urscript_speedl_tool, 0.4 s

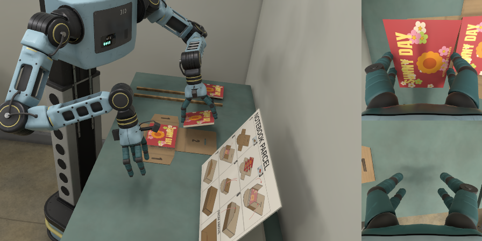R -65 693 819, 27 95 -17, -5 -16 -99, 71, tips 19 -44 131, 19 43 131, -19 43 131, -19 -43 131. L 137 705 1145, 24 94 -24, -97 25 5, 109, tips 19 63 131, 19 -63 131, -19 -63 131, -19 63 131. Base. Camera 801, 5 54 84, 100 -9 0

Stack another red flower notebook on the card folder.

speedl(in_tool([0.000, 0.000, 0.000, 0.00, 0.00, 0.00]), a=5) # right
rq_move(93) # right
set_thumb([0.000, 0.000, 0.000]) # right
set_index([0.000, 0.000, 0.000]) # right
set_middle([0.000, 0.000, 0.000]) # right
set_ring([0.000, 0.000, 0.000]) # right
speedl(in_tool([0.032, 0.227, -0.020, -0.28, -0.14, -0.01]), a=5) # left
rq_move(40) # left
set_thumb([0.000, 0.000, 0.000]) # left
set_index([0.000, 0.000, 0.000]) # left
set_middle([0.000, 0.000, 0.000]) # left
set_ring([0.000, 0.000, 0.000]) # left
set_base([0.000, 0.000, 0.000])
